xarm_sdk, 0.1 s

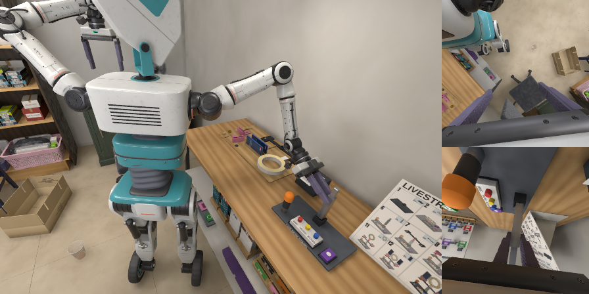R -130 -726 148, -76 -46 -46, 52 -85 0, 23. L 339 282 472, 0 0 -100, 0 100 0, 128. Base. Camera -663 -282 720, 83 -1 -56, 2 -100 6
right.set_servo_cartesian([-129.8, -726.0, 148.3, -179.6, 62.7, 31.8])
right.set_gripper_position(154)
left.set_servo_cartesian([338.6, 282.2, 472.0, -180.0, 0.0, -180.0])
left.set_gripper_position(850)
base.move(0.0, 0.0, 0.0)

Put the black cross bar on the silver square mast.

right.set_servo_cartesian([-129.8, -726.0, 142.3, -179.6, 62.7, 31.9])
right.set_gripper_position(95)
left.set_servo_cartesian([338.6, 282.3, 472.0, -180.0, 0.0, -180.0])
